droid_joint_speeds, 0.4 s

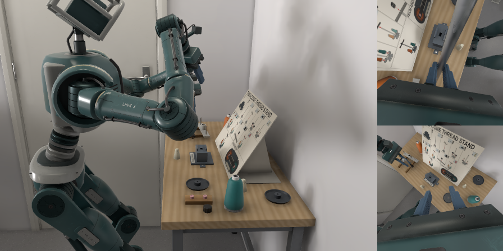R joints 84 48 -38 127 92 -100 -144, 390 -142 396, 47 40 -79, 65 -76 0, 44. L joints 50 45 -35 102 -95 99 -53, 468 200 179, 4 -44 -90, -99 9 -9, 15. Torso joints 353. Base. Camera 126 -1149 594, 22 92 -33, 97 -23 1

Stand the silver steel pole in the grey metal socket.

[0.00, 0.00, 0.00, 0.00, 0.00, 0.00, 0.00, 0.60, -0.03, -0.53, 0.17, -0.44, 0.57, -0.28, -0.12, 1.00, 0.000, 0.000, 0.000, 0.000]
